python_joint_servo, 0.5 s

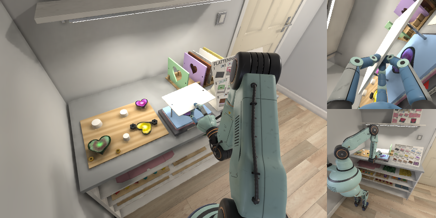R joints 39 52 136 146 106 -7, 458 -222 1005, 99 -11 7, 6 -6 -100, 0, tips 0 -10 146, 4 5 145, -6 5 143. Torso joints 308. Base. Head -27 46. Camera 42 174 1561, 62 -31 -72, -45 -89 0
arm.servo_j([0.683, 0.905, 2.380, 2.555, 1.856, -0.120])
arm.gripper.move(0.000)
arm.move_thumb(0.000, -0.010, 0.146)
arm.move_index(0.004, 0.005, 0.145)
arm.move_middle(-0.006, 0.005, 0.143)
torso.move(0.308)
base.move(0.000, 0.000, 0.000)
head.move(-0.469, 0.806)

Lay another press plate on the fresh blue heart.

arm.servo_j([0.635, 0.980, 2.359, 2.645, 1.934, -0.099])
arm.gripper.move(0.027)
arm.move_thumb(0.000, 0.015, 0.130)
arm.move_index(-0.023, -0.014, 0.119)
arm.move_middle(0.020, -0.011, 0.121)
head.move(-0.469, 0.808)
